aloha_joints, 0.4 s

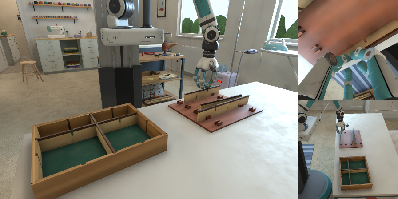R joints -50 44 111 -2 24 -141, 387 371 79, 0 0 -100, -97 -22 0, 26, tips 0 -10 147, 19 -6 147, 16 22 146, -16 21 146, -19 -6 147. Torso joints 791. Base. Camera 1113 -179 366, -87 29 -39, 32 95 0
[-0.876, 0.764, 1.939, -0.027, 0.426, -2.466, 0.16, 0.000, -0.010, 0.147, 0.019, -0.006, 0.147, 0.016, 0.022, 0.146, -0.016, 0.021, 0.146, -0.019, -0.006, 0.147, 0.791, 0.000, 0.000, 0.000]

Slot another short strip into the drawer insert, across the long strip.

[-0.874, 0.823, 1.917, -0.029, 0.388, -2.465, 0.16, 0.000, -0.010, 0.147, 0.019, -0.006, 0.147, 0.016, 0.022, 0.146, -0.016, 0.022, 0.147, -0.019, -0.006, 0.147, 0.791, 0.000, 0.000, 0.000]
